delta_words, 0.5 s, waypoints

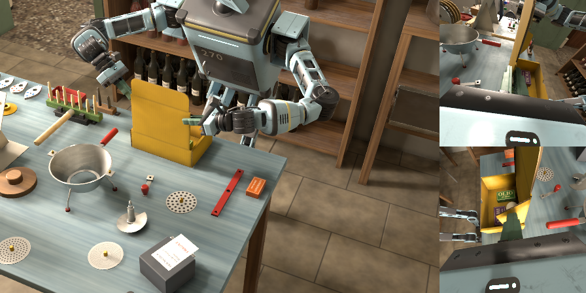R -264 1061 1553, 66 67 -35, -38 -10 -92, 0. L -58 1060 1420, -87 30 38, 40 0 91, 6. Base. Camera 1265, 3 64 77, 100 -5 0

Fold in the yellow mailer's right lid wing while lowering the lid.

R right 30 down 3 away 1 tipnear 2 tipleft 3 L right 4 away 7 tipnear 4 ccw 1 tipleft 2 close 6 B500500500
